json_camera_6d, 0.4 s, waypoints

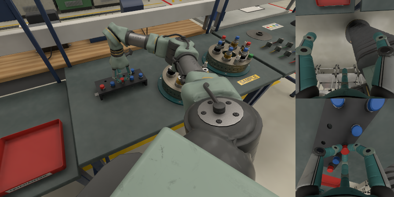R -139 -107 762, 0 66 75, 43 68 -60, 16, tips 0 -15 146, 14 8 146, -14 9 146. L -341 130 176, 0 66 75, 60 -60 53, 142, tips 0 82 147, 71 -41 147, -71 -41 147. Base. Head -53 49. Camera 583, 0 -66 -75
{"right": {"position": [-0.139, -0.107, 0.762], "rotation": [0.905, -0.319, 0.282, 0.426, 0.681, -0.596], "gripper": 0.016, "thumb": [0.000, -0.015, 0.146], "index": [0.014, 0.008, 0.146], "middle": [-0.014, 0.009, 0.146]}, "left": {"position": [-0.341, 0.130, 0.176], "rotation": [-0.800, -0.452, 0.395, 0.600, -0.600, 0.528], "gripper": 0.142, "thumb": [0.000, 0.082, 0.147], "index": [0.071, -0.041, 0.147], "middle": [-0.071, -0.041, 0.147]}, "base": [0.000, 0.000, 0.000], "head": [-0.925, 0.849]}

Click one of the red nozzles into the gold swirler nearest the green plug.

{"right": {"position": [-0.119, -0.174, 0.687], "rotation": [0.905, -0.319, 0.282, 0.426, 0.681, -0.596], "gripper": 0.028, "thumb": [0.000, 0.015, 0.125], "index": [-0.022, -0.013, 0.114], "middle": [0.022, -0.013, 0.113]}, "left": {"position": [-0.341, 0.131, 0.175], "rotation": [-0.800, -0.452, 0.395, 0.600, -0.600, 0.529], "gripper": 0.142, "thumb": [0.000, 0.082, 0.147], "index": [0.071, -0.041, 0.147], "middle": [-0.071, -0.041, 0.147]}, "base": [0.000, 0.000, 0.000], "head": [-0.925, 0.849]}
